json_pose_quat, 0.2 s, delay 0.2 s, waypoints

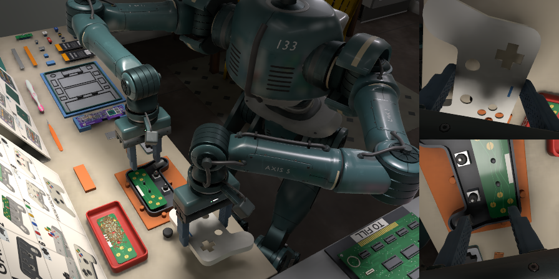R 417 -94 61, 0 0 -100, 94 -33 1, 47. L 490 138 72, 1 0 -100, 94 -33 1, 77. Base. Camera 907 441 725, -62 -45 -64, -62 78 5
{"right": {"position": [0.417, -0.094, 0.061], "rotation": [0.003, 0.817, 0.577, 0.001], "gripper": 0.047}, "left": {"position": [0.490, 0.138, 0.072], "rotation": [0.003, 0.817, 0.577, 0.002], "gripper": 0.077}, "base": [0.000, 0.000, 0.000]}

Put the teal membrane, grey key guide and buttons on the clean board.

{"right": {"position": [0.324, -0.194, 0.055], "rotation": [0.002, 0.817, 0.576, -0.001]}, "left": {"rotation": [0.002, 0.819, 0.574, 0.001], "gripper": 0.067}, "base": [-0.001, 0.000, 0.000]}
